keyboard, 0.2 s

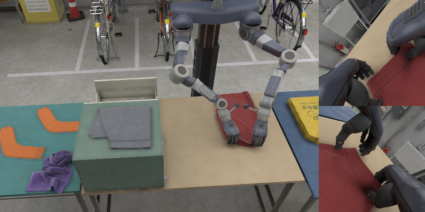R 408 1362 1057, 5 99 -12, 46 -13 -88, 2, tips 17 43 122, 21 60 126, 4 59 125, -13 55 122, -28 57 109. L 530 1338 1045, 3 100 7, 32 -8 95, 63, tips 15 -7 124, 21 -86 125, 4 -86 125, -12 -87 122, -27 -89 109. Base. Camera 2181, -2 71 70, 100 2 0

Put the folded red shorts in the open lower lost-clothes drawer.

R> f1 x2
